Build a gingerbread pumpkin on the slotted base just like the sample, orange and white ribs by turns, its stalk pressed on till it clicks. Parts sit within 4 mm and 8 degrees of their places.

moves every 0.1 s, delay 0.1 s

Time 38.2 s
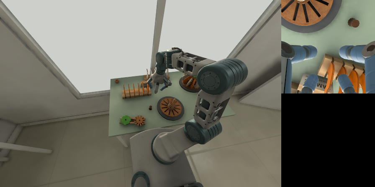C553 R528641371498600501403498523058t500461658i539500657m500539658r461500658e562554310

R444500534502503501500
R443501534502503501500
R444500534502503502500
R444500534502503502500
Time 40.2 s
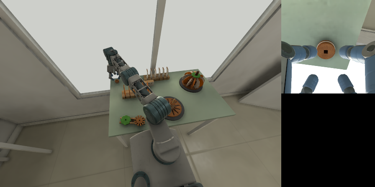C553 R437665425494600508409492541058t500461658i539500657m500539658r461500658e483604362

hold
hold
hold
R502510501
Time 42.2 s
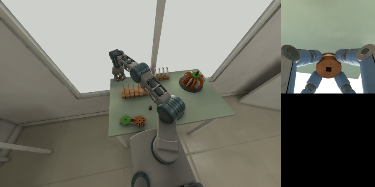C553 R452662418494599510410491542038t500472658i529500658m500529658r472500658e500594358

R550469469499502500500
R551472469
R552476468499501500500
R554482467499502500500e547476467
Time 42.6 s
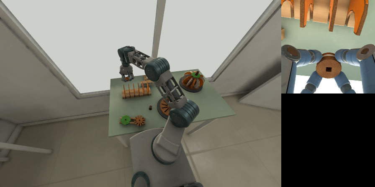C553 R472650405494599510411490544038t500472658i529500658m500529658r472500658e521577346

R555488467e546479464
R556492466499501499500e542477464
R556495466499501499500e541476462
R556496466499502500500e540480461
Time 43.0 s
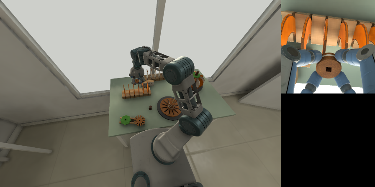C553 R495645391495599511412490546038t500472658i529500658m500529658r472500658e540567331

R556496466
R556496466499502500500
R555496466
R556496466499502499500
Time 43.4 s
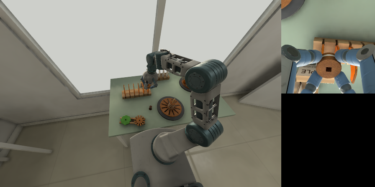C553 R519644377494599511413490549038t500472658i529500658m500529658r472500658e556559313

R556496466
R555496466499501500500
R555496467499502500500
R555496467
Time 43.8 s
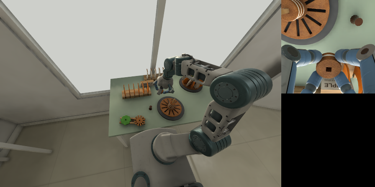C553 R542642363494599511414490550038t500472658i529500658m500529658r472500658e569553295

R552496468
R542496474499501499500
R531497481
R516499491
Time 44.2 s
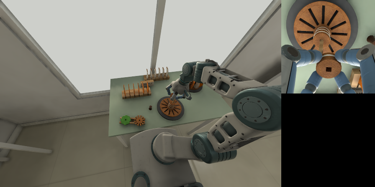C553 R562640351495599510415490552038t500472658i529500658m500529658r472500658e575550279

R506500497
hold
hold
hold
R500506501499499500500
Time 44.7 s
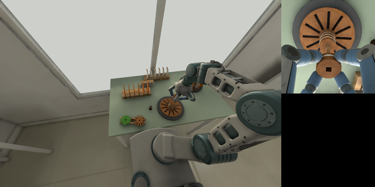C553 R565640349495599510415491552038t500472658i529500658m500529658r472500658e576550276

R500512501499498500500
R500516500499498500500
R500517500
R500524500
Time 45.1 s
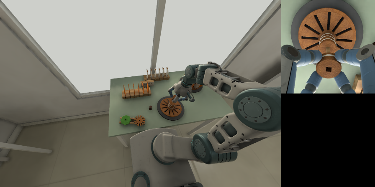C553 R565644349495600509414492550038t500472658i529500658m500529658r472500658e576550278

R500530500
R500526500e497506510
R500518500
R500509499
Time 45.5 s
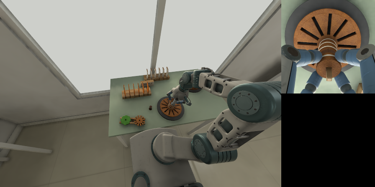C553 R565655349495600508414492550038t500472658i529500658m500529658r472500658e575552283

R500503500
hold
hold
Rt500505498i492500497m500492497r508500497
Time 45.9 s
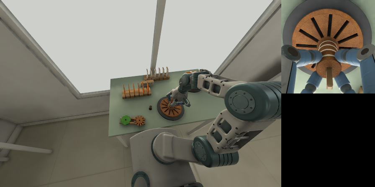C553 R565657349495600508414492550038t500472657i529500658m500529658r472500658e575552284

Rt500501500i501500500m500501500r501500500
Rt500498500i502500500m500502500r498500500
Rt500496500i504500500m500504500r496500500
Rt500490500i509500500m500509500r490500500
Rt500490500
Rt500494500i505500500m500505500
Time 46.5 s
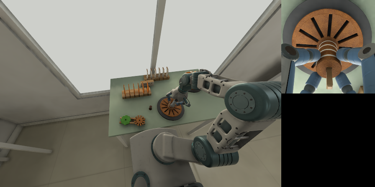C553 R565657349495600508414492550047t500467658i534500658m500534658r467500658e575552284

Rr498500500
hold
hold
R499492500
R498479499
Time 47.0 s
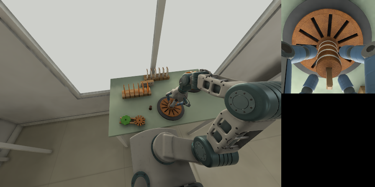C553 R565657349495600508414492550059t500461658i539500658m500539658r461500658e574552284

R489468495
R475462489500501500500
R459468482499503500500t500489500i511500500m500511500r489500500
R446482476498506500500t500479500i521500500m500520500r479500500
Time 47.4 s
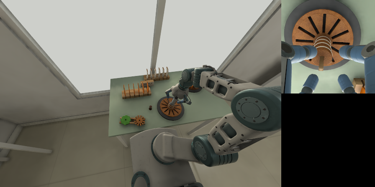C553 R560646347495599509414491551059t500461658i539500658m500539658r461500658e575550277

R439494473497507499500r481500499
R436499472497507499500m500512499e500499513
R436501472497507500500e500499525
R437501472497507500500r498500500e497499535
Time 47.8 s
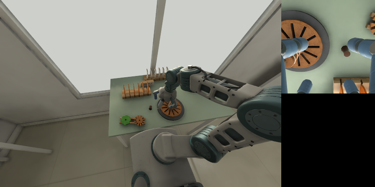C553 R536641336498600507419494559097t500441658i558500658m500557658r442500658e575549276

R439508473496507500500e487500543
R442521474496507500500e473500547
R451537478497507500500e461501543
R463551483497507500500
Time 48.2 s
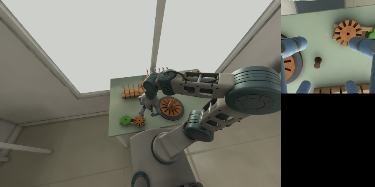C553 R511645325499600503426497567100t500440658i560500658m500559657r440500658e569549292

R476553489498506500500
R485545493
R491530496499501501500
R496514498
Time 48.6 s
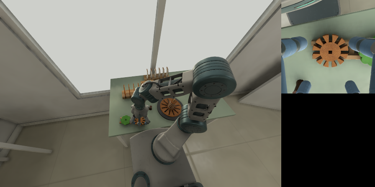C553 R499664319501600501432500573100t500440658i560500658m500559657r440500658e551551303

hold
hold
hold
R501510501
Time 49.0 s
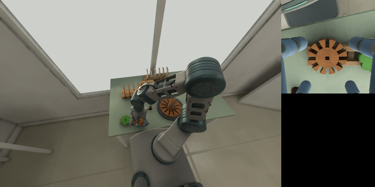C553 R498668319500600500432500573100t500440658i560500658m500559657r440500658e547552304

R502519501t500505500i495500500m500495500r505500500
R502523501500499500500
R501519500t500505500m500495500r505500500
R500511500t500505500i495500500m500495500r505500500
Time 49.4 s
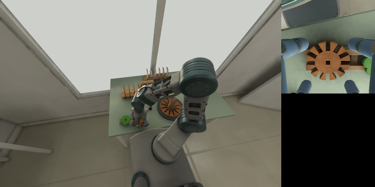C553 R499674319500600500431500573093t500444658i557500658m500556657r443500658e543554306

R500504500t500505500i495500500m500495500r505500500
Rt500505500i495500500m500495500r505500500
Rt500505500i495500500m500495500r505500500
Rt500506500i494500500m500495500r505500500
